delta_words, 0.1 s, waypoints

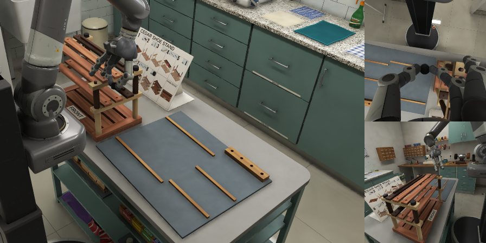R -198 779 1291, -24 93 -28, -74 1 67, 20, tips 0 -24 175, 30 99 175, 0 19 177, -30 101 174. Base. Camera 1131, 4 59 81, 100 -8 0

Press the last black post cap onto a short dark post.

R left 53 up 8 away 51 ccw 7 close 14t500514495i500500500m500478491r500506496 B500500500
